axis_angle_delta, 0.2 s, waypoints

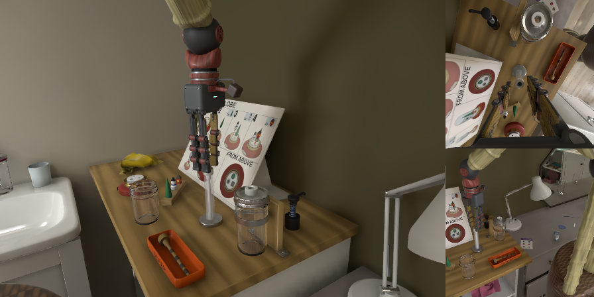R 461 376 165, -1 0 -100, -87 -50 1, 36. Camera 213 -225 382, 42 87 -28, 90 -44 -3

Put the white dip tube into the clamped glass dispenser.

position: -0.1 0.0 -1.1; rotation: 0.53 -0.84 -0.11 0.3
